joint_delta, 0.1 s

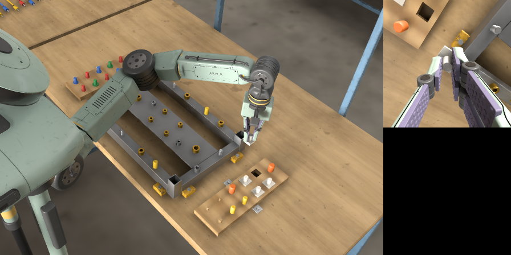R joints -9 108 80 75 -106 -103 -99, 720 -296 123, 0 -1 -100, -49 87 -1, 12. Torso joints 586. Base. Camera -139 -736 1146, 54 42 -73, 67 -74 6

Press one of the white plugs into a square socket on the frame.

R466509496492493489539488 B500500500
